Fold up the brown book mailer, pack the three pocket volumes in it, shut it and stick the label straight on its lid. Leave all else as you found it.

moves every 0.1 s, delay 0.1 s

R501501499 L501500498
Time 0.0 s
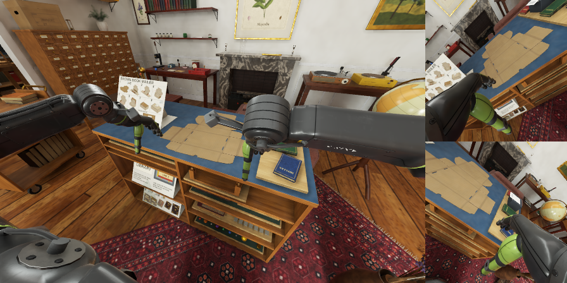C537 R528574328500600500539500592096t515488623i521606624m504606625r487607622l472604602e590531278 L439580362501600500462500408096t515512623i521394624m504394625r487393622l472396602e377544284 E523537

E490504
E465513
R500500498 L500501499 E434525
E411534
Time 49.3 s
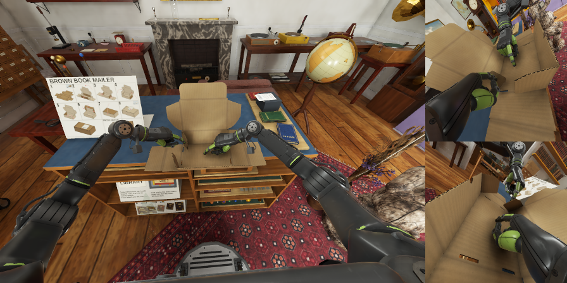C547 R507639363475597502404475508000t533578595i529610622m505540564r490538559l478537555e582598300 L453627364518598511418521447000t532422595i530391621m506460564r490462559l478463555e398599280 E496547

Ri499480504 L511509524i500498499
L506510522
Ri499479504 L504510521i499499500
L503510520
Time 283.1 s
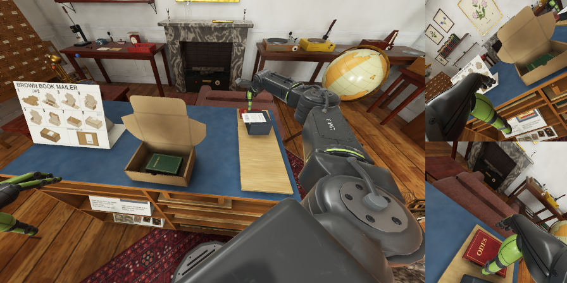C546 R554616437500600502507498600096t515489623i520600626m504605625r487606622l472602604e572559340 L394589285499594534501534406096t515512623i521394624m504394626r487393621l472396602e388597186 E469547

R500531502e495507501
R501527502
R501521502
R500514502
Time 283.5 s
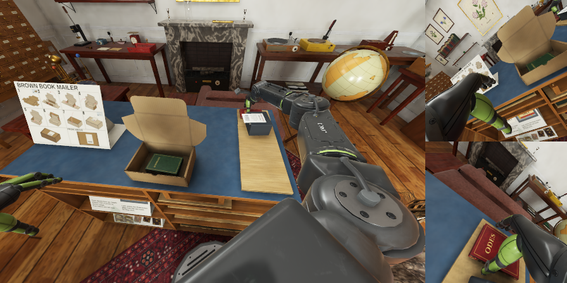C546 R554627437500600502507498600096t515489623i520600626m504605625r487606622l472602604e569564341 L394589285499594534501534406096t515512623i521394624m504394626r487393621l472396602e388597186 E469547

R500512502
R500511502
hold
hold
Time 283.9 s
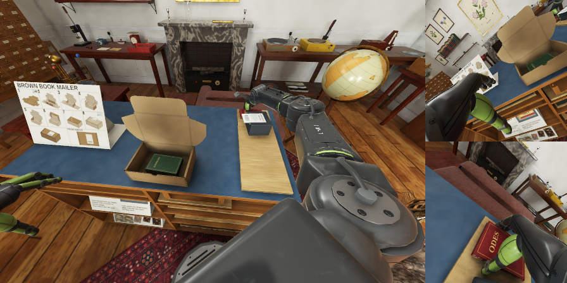C546 R554630437500600502507498600096t515489623i520600626m504605625r487606622l472602604e568565341 L394589285499594534501534406096t515512623i521394624m504394626r487393621l472396602e388597186 E469547

Rt501500500
hold
R501504503
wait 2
Rt500508502i501500500m500495501r501496500l500496502
Rt500510501i501499499m500494500
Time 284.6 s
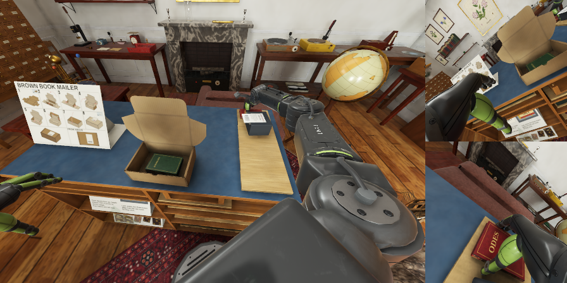C546 R554630437500600502507498600096t515489623i520600626m504604625r487606622l472602604e568565341 L394589286499594534501534406096t515512623i521394624m504394626r487393621l472396602e388597187 E469547

Rt500505501i500500499r500496500l500495502
Rt500502500i500505498m500495500r500496500l500495502
Rt500501501m500494501r500496500l499495502
Rr500496500l499494501
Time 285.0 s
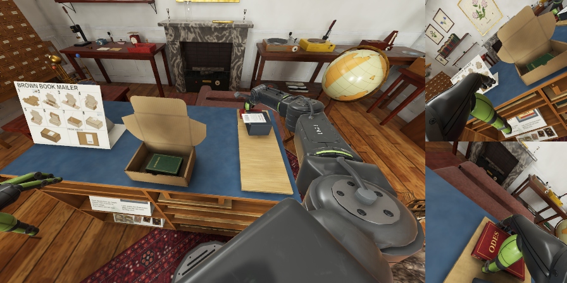C546 R554630438500600503507497600093t515492623i521599626m504600625r488600622l473591608e568565341 L394589286499594534501534406096t515512623i521394624m504394626r487393621l472396602e388597186 E469547

Rm500494500r500496500l499496500
Rr500496500l500498500
Rm500495500r500495500l499501499
Rt500516503i500497501m500497500r500499500l499512496
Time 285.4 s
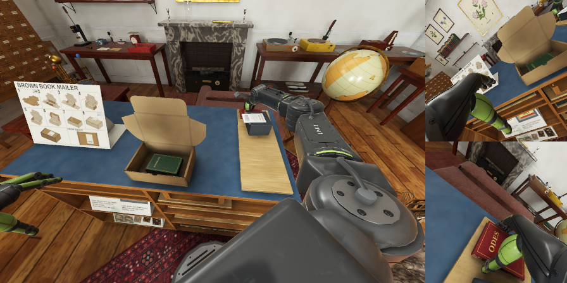C546 R554629438500600503507497600091t515491624i521600626m504596625r488596622l474583611e568565341 L394589286499594534501534406096t515512623i521394624m504394626r487393621l472396602e388597186 E469547

Rt501535502i500487502m500492500r500496500l499513496
Rt502551499i499479503m500487500r500494501
Rt502548498m500486500r500492501
Rt501547496i499479502m500484499l500501500
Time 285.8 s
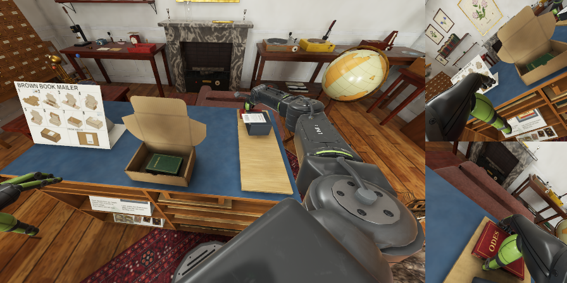C546 R554629437500600502507498600086t516496625i521598627m504596625r487596622l473595607e568565341 L394589286499594534501534406096t515512623i521394624m504394626r487393621l472396602e388597187 E469547

R501504503
Rt501546497
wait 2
R501494504
R501483504
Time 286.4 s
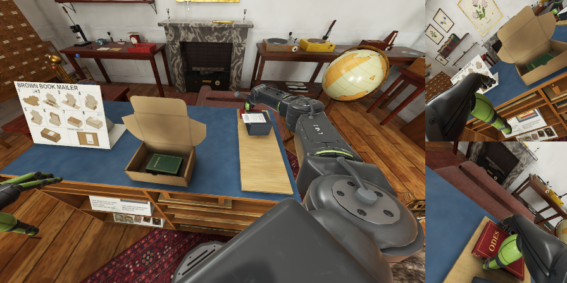C546 R554629437500600502507498600085t516497625i520597627m504596625r487596622l473595607e568565341 L394589286499594534501534406096t515512623i521394624m504394626r487393621l472396602e388597187 E469547

R500470504
R500463503t499546497i501480502
R499459502
R498460500
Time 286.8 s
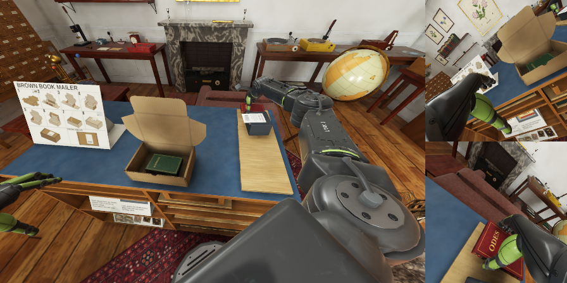C546 R554616438500600502507498600084t516497625i520597627m504596625r487596622l473595607e572558340 L394589285499594534501534406096t515512623i521394624m504394626r487393621l472396602e388597186 E469547

R493464491499500499500e516478495
R489471479e524479489
R485484465497501500500
R483496455t498545496r501492501
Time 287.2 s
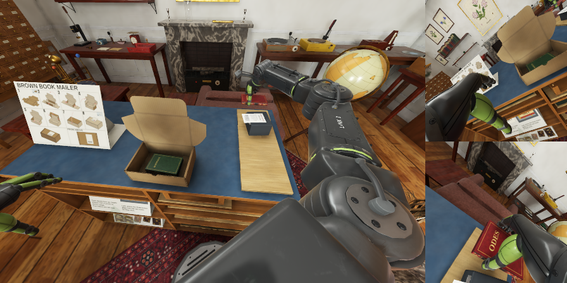C546 R550601431500600502507498600084t516497625i521597627m504596625r487596622l473595607e581551336 L394589285499594534501534406096t515512623i521394624m504394626r487393621l472396602e388597186 E469547

R482502451496501500500
R482504451496501500500
R481504452496501501500
R481503452496501501500
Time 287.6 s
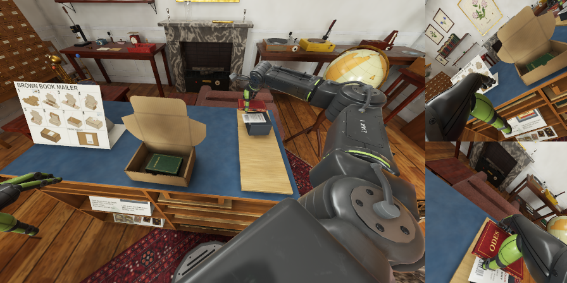C546 R542600410500600498509502600084t515497625i521597627m504596625r488597622l473595607e592551329 L394589285499594534501534406096t515512623i521394624m504394626r487393621l472396602e388597186 E469547

R481503451496501500500
R481503451496501500500
R481503451495501500500
R481503451495501500500
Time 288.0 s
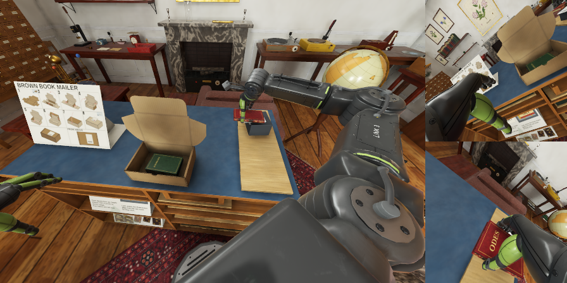C546 R534600389499600494511506599084t515497625i521597627m504596625r488597622l473595607e596551326 L394589286499594534501534406096t515512623i521394624m504394626r487393621l472396602e388597187 E469547

R482504451496501500500e501496498
R482504451496501500500e498496501
R480503452496501500500e494496505
R478504452496501500500e490495509
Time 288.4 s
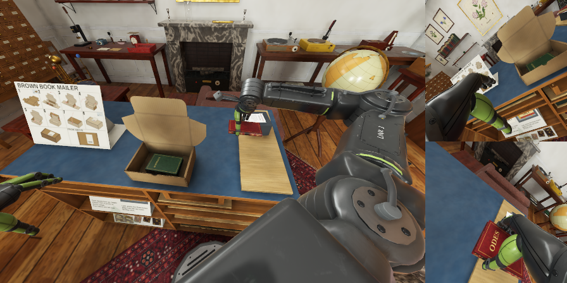C546 R526601367499599490513510599084t515497625i521597627m504596625r488597622l473595607e596551326 L394589286499594534501534406096t515512623i521394624m504394626r487393621l472396602e388597187 E469547

R474503454496501500500e483494515
R470504457
R465505462497500500500
R460506467
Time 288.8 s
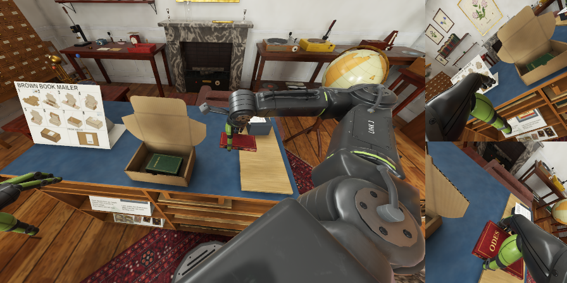C546 R514601348498599487514513598084t515497625i521597627m504596625r488597622l473595607e585549334 L394589286499594534501534406096t515512623i521394624m504394626r487393621l472396602e388597187 E469547

R456505471
R454505475e436495524
R451505481500500500500e433494519
R449505488501500499500e432489513
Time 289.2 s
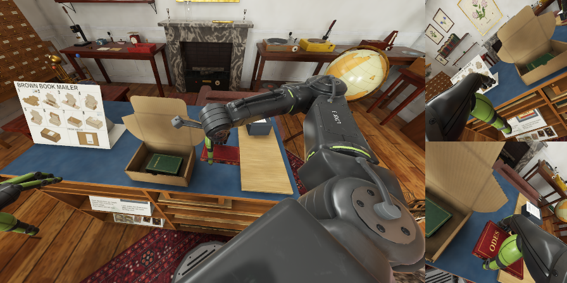C546 R495603336498599486514514598084t515497625i521597627m504596625r488597622l473595607e561548344 L394589286499594534501534406096t515512623i521394624m504394626r487393621l472396602e388597187 E469547

R449506498503500499500e435486506
R448505507504500500500e442489501
R449504512504500500500e447494497
R449504514505500500500e449497494
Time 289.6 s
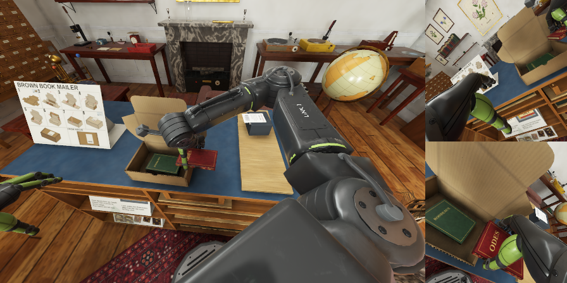C546 R472605336499600490514510598084t515497625i521597627m504596625r488597622l473595607e536545345 L395589286499594534501534406096t515512623i521394624m504394626r487393621l472396602e388597187 E469547

R449505515506500500500e450499491
R449505515505499500500
R449505515505499500500
R452504514505500500500t500545497m500483499
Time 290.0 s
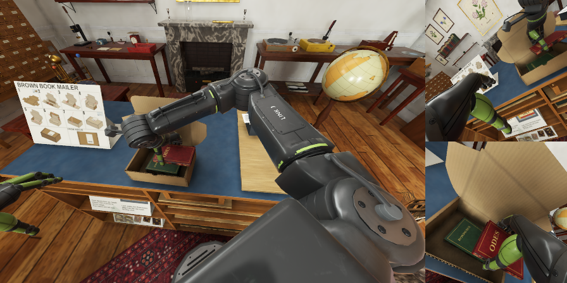C546 R451606342500600498514502599084t515497625i521597627m504596625r488597622l473595607e516546341 L395589286499594534501534406096t515512623i521394624m504394626r487393621l472396602e389597187 E469547

R470503510504500500500
hold
hold
hold
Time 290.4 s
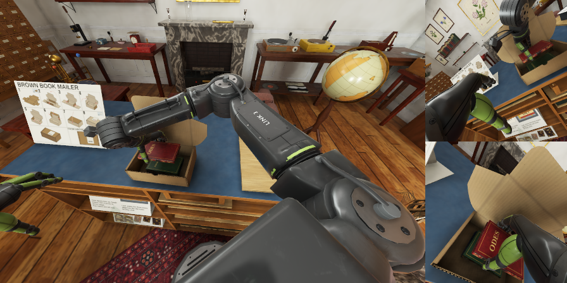C546 R440607345501600502514498599084t515497625i521597627m504596625r488597622l473595607e510547338 L395589286499594534501534406096t515512623i521394624m504394626r487393621l472396602e389597187 E469547

hold
hold
R499501501
R499500501
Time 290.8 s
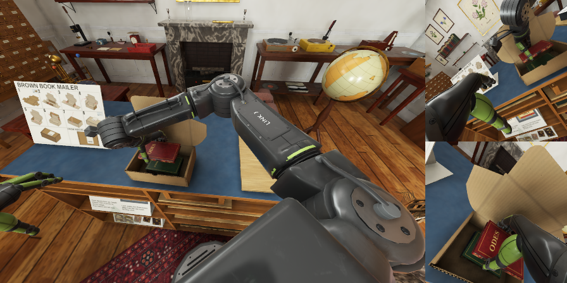C546 R440607345500600502514498599084t515497625i521597627m504596625r488597622l473595607e510547338 L395589286499594534501534406096t515512623i521394624m504394626r487393621l472396602e389597187 E469547

hold
hold
hold
R500516500
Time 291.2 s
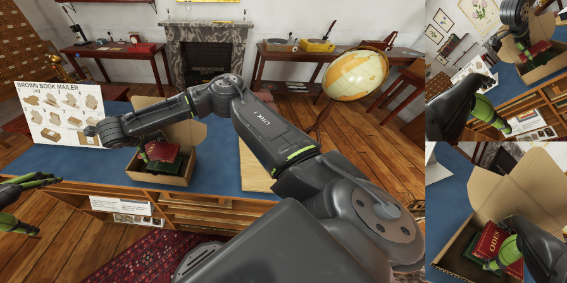C546 R440607345500600502514498599084t515497625i521597627m504596625r488597622l473595607e510547338 L395589286499594534501534406096t515512623i521394624m504394626r487393621l472396602e389597187 E469547

R500530500e493511497
R500536500e493514497
R500532501e493513497
R501524501
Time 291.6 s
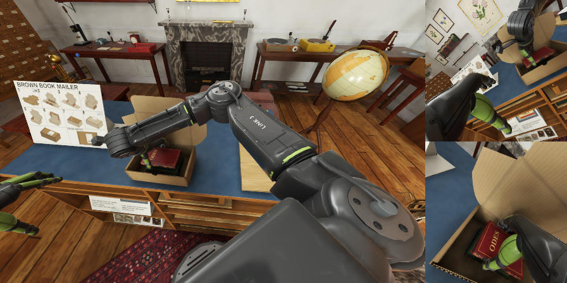C546 R440619344500600502514498599084t515497625i521597627m504596625r488597622l473595607e508553337 L395589286499594534501534406096t515512623i521394624m504394626r487393621l472396602e389597187 E469547

R501515502
R501509502
R501508501
R500506501
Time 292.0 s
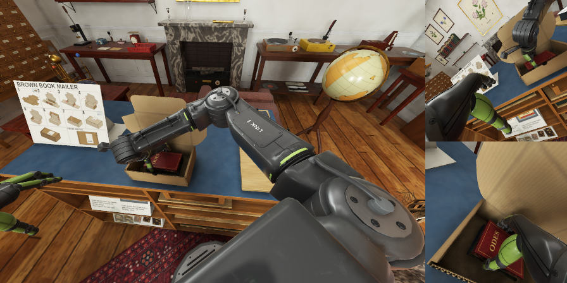C546 R440624345500600502514498599084t515497625i521597627m504596625r488597622l473595607e507555337 L395589286499594534501534406096t515512623i521394624m504394626r487393621l472396602e388597187 E469547

Rt501544497
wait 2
Rt500523502i500490502m500491501r500496500
Rt499500500i500499500m500499500r500500501
Rt500498500i500502500m500502500r500502500l500502499
Rt500497500i500503499m500504500r500504500l500504498
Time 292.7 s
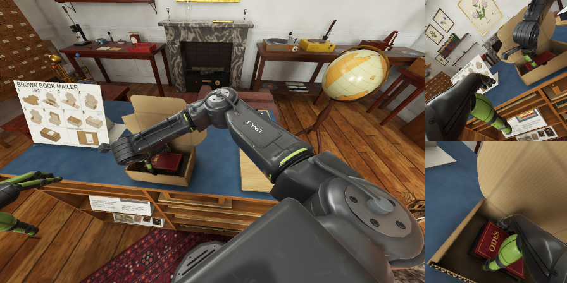C546 R440624345501600502514497599089t514494624i521598626m504597625r488598622l473596607e507556337 L395589286499594534501534406096t515512623i521394624m504394626r487393621l472396602e388597187 E469547

Rt500498500i500503499m500505500r500505500l500504498
Rm500503500
hold
Ri500498501
Ri500498501
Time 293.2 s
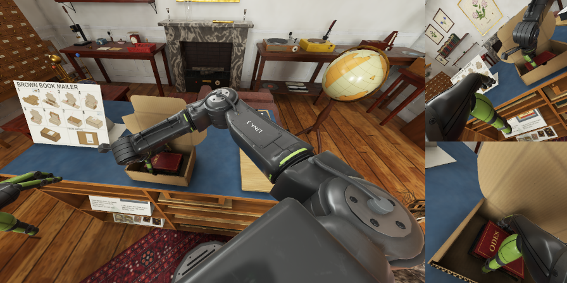C546 R440624345500600502514498599095t514492624i521601625m504601625r487603622l473599605e507556337 L395589286499594534501534406096t515512623i521394624m504394626r487393621l472396602e388597187 E469547

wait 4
Rt501500500
hold
hold
R500501501i500498500
hold
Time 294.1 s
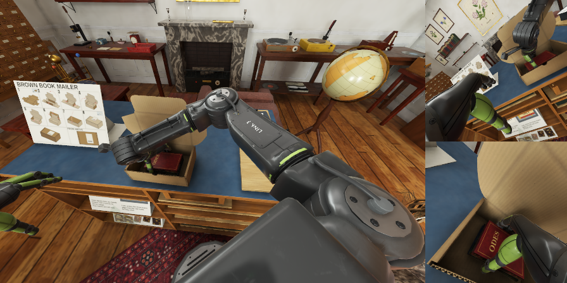C546 R440624345500600502514498599094t515491624i521599626m504601625r487603622l473599605e507556337 L395589286499594534501534406096t515512623i521394624m504394626r487393621l472396602e388597187 E469547

R501493501i500499500
R501478502
R501466501
R500461500t500499500i500503500m500503500r500502500l499503499
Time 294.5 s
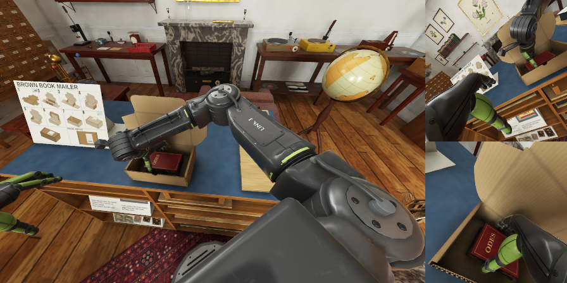C546 R440615345500600502514498599094t515491624i521599626m504601625r487603622l473599605e509551338 L395589286499594534501534406096t515512623i521394624m504394626r487393621l472396602e388597187 E469547

R502466499500496500500i500504499e505475501 L499506506503501500500
R505476498501489500500t500499500i500504499r500501499l500502499 L495515514508502500500
R507486498501484500500l500501499 L492522520513502499500
R508493498501482501500 L492525521514502499500
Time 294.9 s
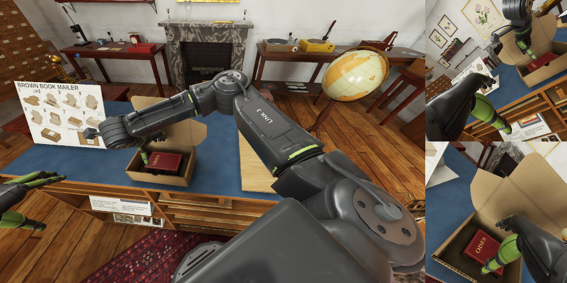C546 R441604343500600503500497600096t515490624i521603625m504604625r487604622l472602604e514544340 L393594290501590544499544410096t515512623i521394624m504394626r487393621l472396602e395604186 E469547

R507496499501482501500r500501500 L492524520514502500500
R507499499500482501500 L492524520514503500500
R508500499501482501500 L493520516511502500500
R508500499501482501500e519493504 L496511509
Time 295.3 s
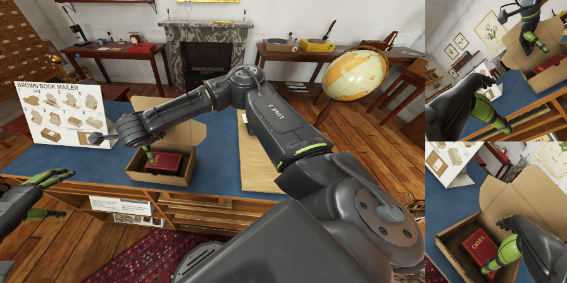C546 R444602342497600505474495596096t515490624i521604625m504604625r487605621l473600605e523543343 L390603298503580560497560420096t515512623i521394624m504394626r487393621l472396602e404613186 E469547

R508500499501482500500
R508500499501482500500
R508501498501483501500 L501501501500500500500
R507501499501483501500
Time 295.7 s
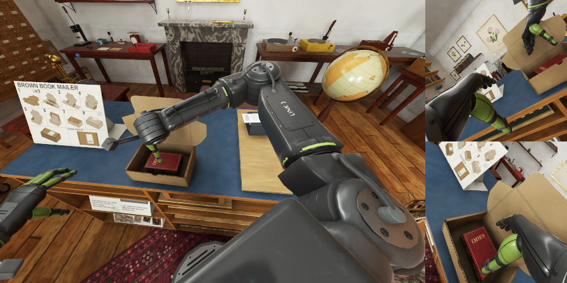C546 R447602341495600506449492586096t515490624i521604625m504604625r487605621l473600605e533542345 L390604299503579561496561421096t515512623i521394624m504394626r487393621l472396602e404613186 E469547

R507501499500482501500 L500501502
R508500499500482501500e522496501
R508500499501482501500e520496500 L500501502500500500500
R508500499501482501500e519496499
